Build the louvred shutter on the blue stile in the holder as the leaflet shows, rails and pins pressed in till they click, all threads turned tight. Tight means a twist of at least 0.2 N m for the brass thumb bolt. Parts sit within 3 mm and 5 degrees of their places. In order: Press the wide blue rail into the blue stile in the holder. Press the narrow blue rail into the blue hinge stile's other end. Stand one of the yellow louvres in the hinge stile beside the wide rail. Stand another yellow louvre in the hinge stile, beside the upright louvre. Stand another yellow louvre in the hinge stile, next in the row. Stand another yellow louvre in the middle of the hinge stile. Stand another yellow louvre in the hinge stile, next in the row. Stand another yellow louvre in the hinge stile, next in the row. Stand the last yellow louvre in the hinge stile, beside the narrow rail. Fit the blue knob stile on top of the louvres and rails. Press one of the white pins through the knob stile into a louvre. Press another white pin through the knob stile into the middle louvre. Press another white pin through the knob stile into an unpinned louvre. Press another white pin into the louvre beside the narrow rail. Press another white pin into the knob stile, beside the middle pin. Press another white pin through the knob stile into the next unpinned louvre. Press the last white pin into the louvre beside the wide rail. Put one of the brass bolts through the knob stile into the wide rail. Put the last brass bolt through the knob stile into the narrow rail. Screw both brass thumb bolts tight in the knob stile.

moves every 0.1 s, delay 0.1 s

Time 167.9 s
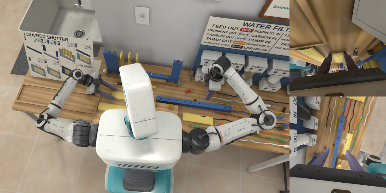C565 R585784388500600500491500400070e632745337 L457830407574567488516500599049e379788345

hold
hold
L500486501
L501471501502502500500
L506465502510509499500
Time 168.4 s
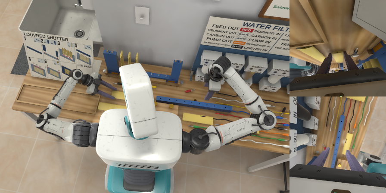C565 R585784388500600500491500400070e632745337 L457826407574567489516500599049e378786346

L512467503518517497500
L515471505522521497500
L516475505523522497500
L516478505523522496500
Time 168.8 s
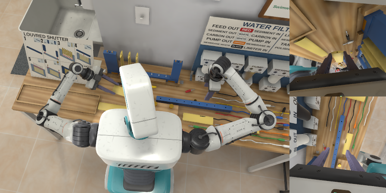C565 R585784388500600500491500400070e632745337 L462813408572568488540473588049e381785352

L516479505524522496500
L515479505524522497500
L515479505523522497500
L516480505523523497500
